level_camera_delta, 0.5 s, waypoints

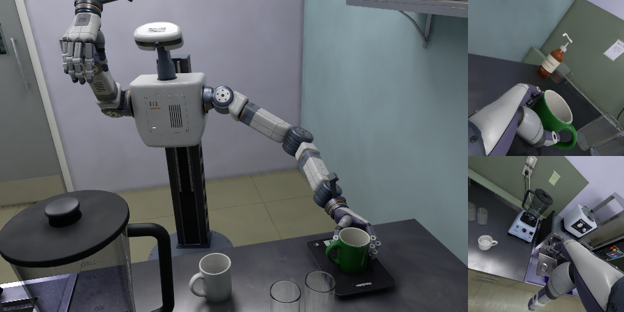R -347 186 917, 0 100 0, -5 0 -100, 96, tips 15 -12 123, 21 106 124, 4 106 125, -13 107 122, -28 104 102. L 284 656 793, -38 24 -89, -92 -1 39, 70, tips 14 -5 125, 21 -90 126, 4 -90 125, -13 -91 122, -28 -86 109. Camera 733, -2 42 91, 100 5 0

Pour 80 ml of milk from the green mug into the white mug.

R500499502500500500500 L499501500500500500485t502458492i500524499m501513499r500506500l500501501
